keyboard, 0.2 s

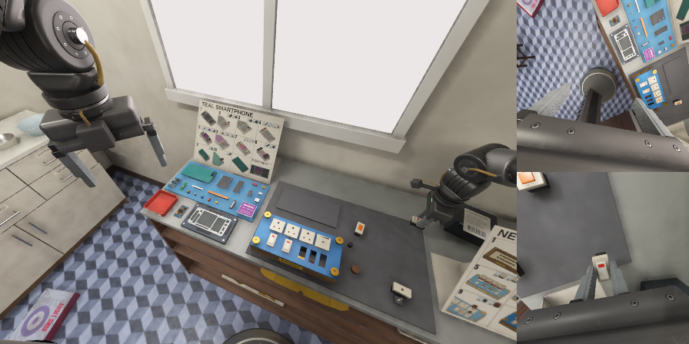R 565 634 371, 0 100 0, 51 -1 86, 24. L -239 269 265, 0 100 0, 90 0 43, 110. Base. Camera 1536, 0 72 69, 100 0 0

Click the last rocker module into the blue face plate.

R> a53 r8 s12 e10 x8
